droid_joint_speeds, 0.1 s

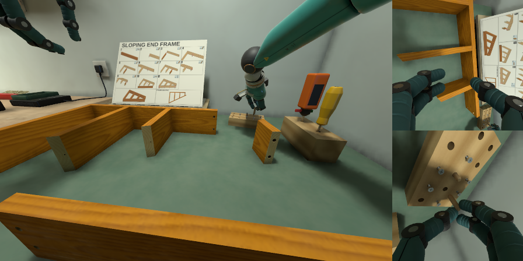R joints 105 30 -119 43 -100 52 -141, 765 -266 89, 55 -41 -73, 83 32 45, 0, tips 0 -8 145, 12 10 147, -12 5 145. L joints 145 86 -120 118 -91 59 43, 522 275 294, 53 1 -85, 81 -29 50, 36, tips 0 27 145, 12 -26 147, -12 -26 147. Torso joints 457. Base. Head 0 25. Camera 199 0 235, 91 0 -42, 0 -100 0

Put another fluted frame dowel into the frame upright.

[0.35, 0.33, -0.05, 0.68, -0.08, 0.16, 0.24, 1.00, 0.000, 0.000, 0.000, 0.000, 0.000, 0.000, 0.000, 0.000, 0.000, 0.00, 0.00, 0.00, 0.00, 0.00, 0.00, 0.00, 0.72, 0.000, 0.000, 0.000, 0.000, 0.000, 0.000, 0.000, 0.000, 0.000, 0.000, 0.000, 0.000, 0.00, 0.00, 0.00]
